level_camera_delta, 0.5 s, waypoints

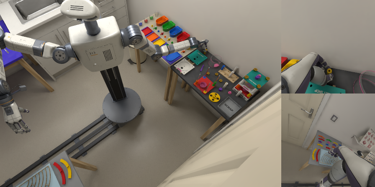R -673 872 312, 0 100 0, 30 0 -95, 96, tips 15 -12 123, 21 106 124, 4 106 125, -13 107 122, -28 104 102. L 518 1229 1080, 53 83 -20, -39 3 -92, 4, tips 15 -33 124, 15 -61 125, 6 -44 72, -10 -40 63, -21 -40 57. Base. Camera 1276, -5 88 47, 100 6 0

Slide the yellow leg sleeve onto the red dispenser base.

R500500500 L493443458500520500496t501496499i501504499m500500494r500499496l500500497 B500500500
